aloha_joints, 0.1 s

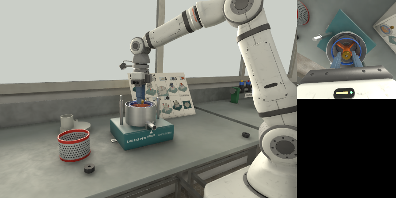R joints -30 16 95 0 69 166, 495 252 170, -1 -1 -100, 70 -72 0, 34. Torso joints 407. Camera -162 568 332, 86 -46 -21, -47 -88 2
[-0.526, 0.279, 1.660, -0.001, 1.212, 2.895, 0.31, 0.407]

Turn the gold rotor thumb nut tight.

[-0.528, 0.277, 1.663, -0.005, 1.210, 2.487, 0.31, 0.407]
